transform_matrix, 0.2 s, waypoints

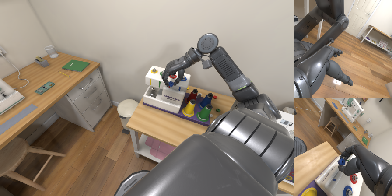R 327 -412 1026, 0 0 -100, 66 75 0, 18, tips 15 31 124, 23 65 125, 5 65 124, -10 42 56, -22 41 51. L -83 334 539, -77 44 -47, 51 86 -3, 96, tips 15 12 123, 21 -106 124, 4 -106 125, -13 -107 122, -28 -104 102. Base. Head -37 49. Camera 58 -49 1420, 51 -40 -76, -61 -80 1
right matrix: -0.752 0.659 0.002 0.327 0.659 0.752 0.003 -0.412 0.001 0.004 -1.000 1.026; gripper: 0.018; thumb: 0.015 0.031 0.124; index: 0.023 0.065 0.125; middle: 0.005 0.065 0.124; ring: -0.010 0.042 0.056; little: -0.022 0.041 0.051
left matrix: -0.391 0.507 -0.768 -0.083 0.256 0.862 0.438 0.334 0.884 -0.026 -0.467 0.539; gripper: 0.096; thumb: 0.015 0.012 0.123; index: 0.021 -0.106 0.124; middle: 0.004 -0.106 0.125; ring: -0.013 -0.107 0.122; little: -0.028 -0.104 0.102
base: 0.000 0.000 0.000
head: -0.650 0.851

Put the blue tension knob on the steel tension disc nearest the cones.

right matrix: -0.736 0.677 -0.003 0.335 0.677 0.736 -0.003 -0.505 0.000 -0.004 -1.000 1.055; gripper: 0.004; thumb: 0.017 0.056 0.114; index: 0.021 0.051 0.121; middle: 0.005 0.053 0.120; ring: -0.010 0.043 0.056; little: -0.021 0.041 0.051
left matrix: -0.398 0.500 -0.769 -0.082 0.255 0.866 0.430 0.334 0.881 -0.025 -0.472 0.539
